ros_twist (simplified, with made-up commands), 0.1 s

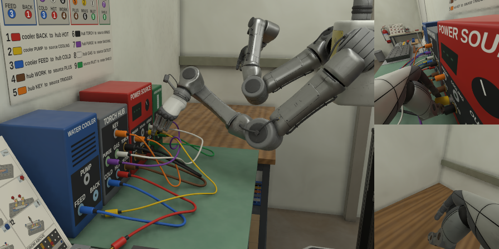R 504 -442 293, 37 21 -91, 43 -90 -3, 18, tips 15 27 134, 16 75 136, 7 47 80, -11 43 71. L 732 216 132, 46 -2 -89, 1 -100 3, 5, tips 16 -35 135, 19 -63 137, 7 -48 68, -12 -47 60. Base. Camera 330 1410 507, 22 -94 -27, -97 -23 0

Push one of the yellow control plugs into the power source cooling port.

right_twist: {linear: {x: 0.000, y: 0.000, z: 0.000}, angular: {x: 0.00, y: 0.00, z: 0.00}}
right_gripper: {position: 0.018}
right_thumb: {thumb_x: 0.000, thumb_y: 0.000, thumb_z: 0.000}
right_index: {index_x: 0.000, index_y: 0.000, index_z: 0.000}
right_middle: {middle_x: 0.000, middle_y: 0.000, middle_z: 0.000}
right_ring: {ring_x: 0.000, ring_y: 0.000, ring_z: 0.000}
left_twist: {linear: {x: 0.025, y: 0.001, z: 0.000}, angular: {x: 0.00, y: 0.00, z: 0.52}}
left_gripper: {position: 0.000}
left_thumb: {thumb_x: 0.000, thumb_y: 0.000, thumb_z: 0.000}
left_index: {index_x: 0.000, index_y: 0.000, index_z: 0.000}
left_middle: {middle_x: 0.000, middle_y: 0.000, middle_z: 0.000}
left_ring: {ring_x: 0.000, ring_y: 0.000, ring_z: 0.000}
cmd_vel: {linear: {x: 0.000, y: 0.000}, angular: {z: 0.00}}
